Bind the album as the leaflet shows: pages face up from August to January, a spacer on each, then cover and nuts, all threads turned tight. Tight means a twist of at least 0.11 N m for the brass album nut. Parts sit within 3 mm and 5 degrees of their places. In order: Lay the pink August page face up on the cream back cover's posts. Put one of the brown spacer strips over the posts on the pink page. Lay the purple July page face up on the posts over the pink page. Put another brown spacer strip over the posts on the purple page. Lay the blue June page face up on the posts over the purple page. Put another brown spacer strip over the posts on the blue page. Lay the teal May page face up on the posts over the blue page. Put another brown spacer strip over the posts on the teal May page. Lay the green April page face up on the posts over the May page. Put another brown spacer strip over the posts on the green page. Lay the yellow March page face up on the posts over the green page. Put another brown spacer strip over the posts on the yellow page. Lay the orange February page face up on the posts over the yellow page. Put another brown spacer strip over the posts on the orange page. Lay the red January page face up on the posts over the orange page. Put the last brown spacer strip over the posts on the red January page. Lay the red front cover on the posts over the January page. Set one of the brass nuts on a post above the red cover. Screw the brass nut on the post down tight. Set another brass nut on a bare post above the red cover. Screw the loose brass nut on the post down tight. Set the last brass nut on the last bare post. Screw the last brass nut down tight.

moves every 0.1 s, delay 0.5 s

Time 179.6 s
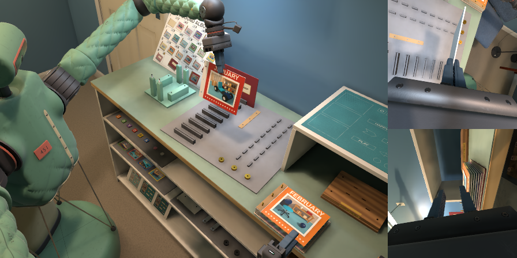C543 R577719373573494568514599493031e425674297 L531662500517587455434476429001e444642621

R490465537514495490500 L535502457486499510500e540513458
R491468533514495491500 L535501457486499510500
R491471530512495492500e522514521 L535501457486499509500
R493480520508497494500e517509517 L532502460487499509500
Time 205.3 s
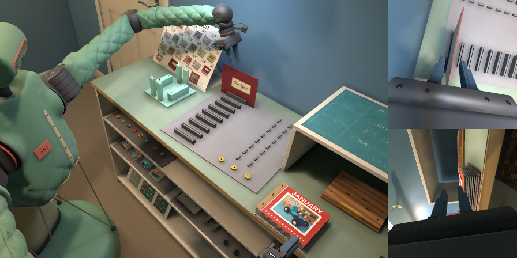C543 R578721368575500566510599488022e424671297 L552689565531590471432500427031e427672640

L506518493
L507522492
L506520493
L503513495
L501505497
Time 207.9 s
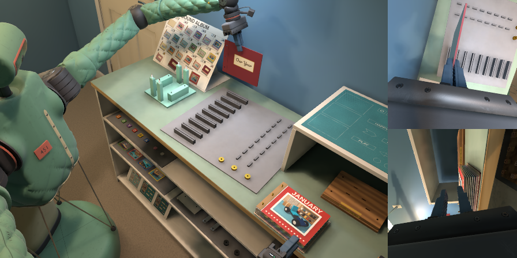C543 R577721368575500566510599488022e424671297 L555668560531591471431500427002e435665635

R496490509503499497500 L509498441488500508500e533495471
R494483517506498495500 L509498442488499508500e533497470
R493477525510496494500 L509497440488499508500e534498468
R491471532512495492500 L509498440488499508500e534500467
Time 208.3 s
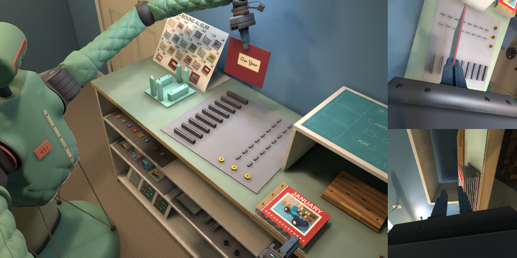C543 R578721368575500566510599488022e424671297 L559660541522589460433484428002e444657626

R491468536513495491500 L510498440488500509500e535501464
R490467537514495490500 L510497440488500509500
R490466536515494490500 L510498440489499508500
R489467536514494491500 L509499441489499508500
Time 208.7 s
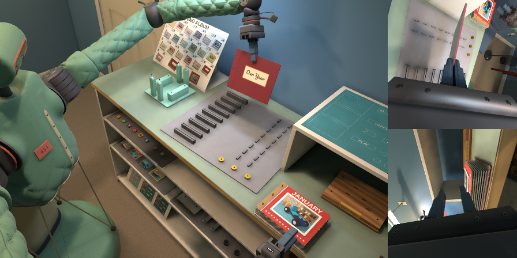C543 R576716374573492568515599495031e424673297 L563660516511583446437464432002e456654616

R489467535514495491500 L509501441488499508500
R490470533513495491500 L509504441488500508500e530511460
R491475529512495492500 L510507443488500508500
R493480520509497494500 L509507445489499508500
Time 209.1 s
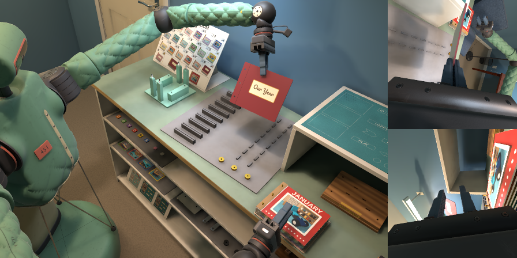C543 R573704388565470570527595515031e427680298 L567659491500574433443445439002e467653603

R495488512505498496500 L508508450490499507500
R497492505 L505504463492500505500
R498496502501500499500 L502502477495500503500
L501499490
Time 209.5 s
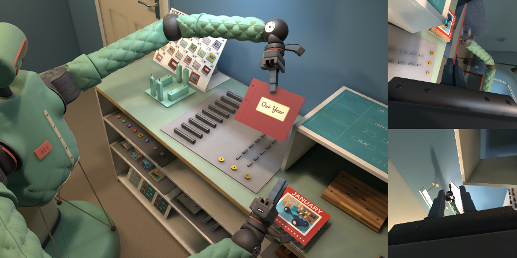C543 R570692403555450567537586534031e432687303 L571661467492562422451429449002e478656590

hold
hold
hold
hold
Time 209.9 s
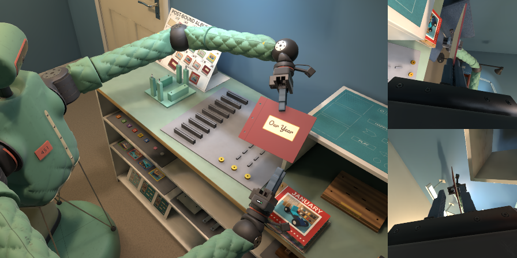C543 R569687408551443565540582541031e436689306 L574665448487551415459419458002e486662577

hold
L498498500
hold
hold
hold
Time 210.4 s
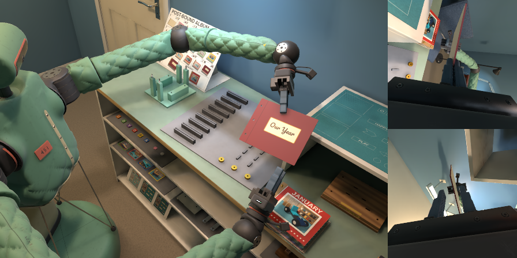C543 R569687408551443564541582541031e436690306 L575665447487550414460418459002e487663575

R501495503
R505492507
R509487512e516497517
R511484516501500500500e518496520
R509485514
R506489511
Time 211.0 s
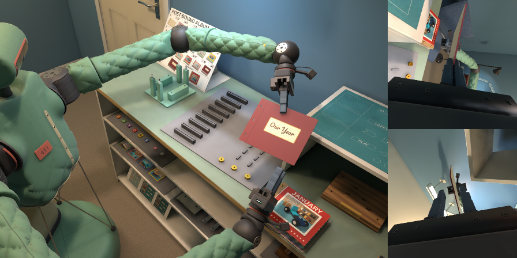C543 R569687408551443564541582541031e436690306 L574665447487550414459418459002e487663576

R503494504500500500500
hold
hold
R498498499500500500469
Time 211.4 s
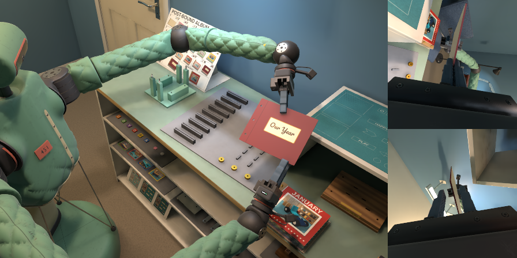C543 R573682413551442564541581542031e440688310 L575665447487550414460418459002e487663576

hold
hold
hold
hold
hold
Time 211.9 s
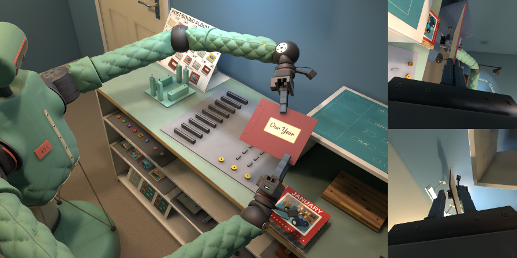C543 R575681415551442564540581542031e442687313 L574665447487550414459418459002e487663576

hold
hold
hold
L499499500500500500529
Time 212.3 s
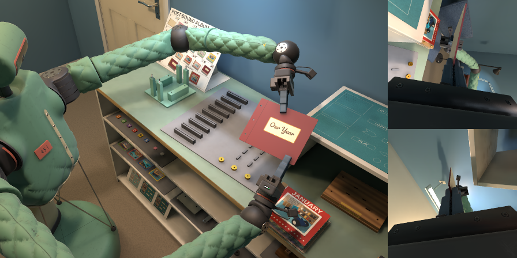C543 R575681415551442564540582541002e442687313 L574665447487550414460418459002e487663576

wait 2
L498498499
L498498500
L499495504
R499499499 L499493510
R500501495499501501500 L496493519503502498500
R502506490497501502500 L491498523505505496500
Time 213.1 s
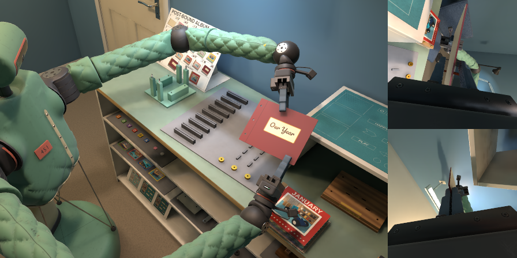C543 R575681415551442564540582541002e442686312 L575665447487549414460418459031e487663576

R505513479493502504500 L485508517508509494500
R509521470490504507500 L479521506510511492500
R511526461489505508500 L477526499512512491500
R512529459487505509500 L477527500512513491500e503498492
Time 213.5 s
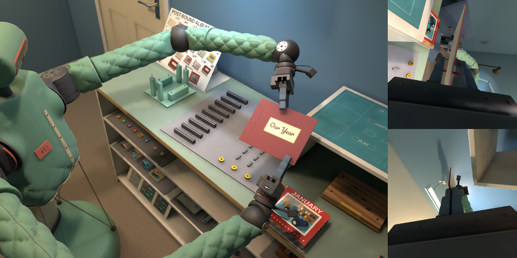C543 R575681415551442564540582541002e442687313 L575664449487550414460418459031e487663577

R513530457486506509500e495485496 L477527501512513492500
R512529459487506509500 L478526502511512492500
R513530457487506510500 L477526502512512491500
R513530457487505510500 L478527502512512491500
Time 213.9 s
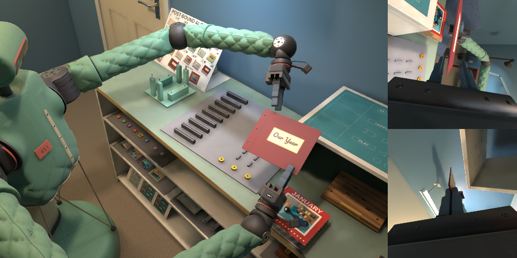C543 R577687407556452567537587532002e438684309 L570668456482559421448426456031e485662580

R511527461487505508500 L478527501512512492500
R509525465488505507500 L479527502511512492500
R507518475492503506500 L478526502511513492500
R504509484495502504500 L478526503512513491500e504498492
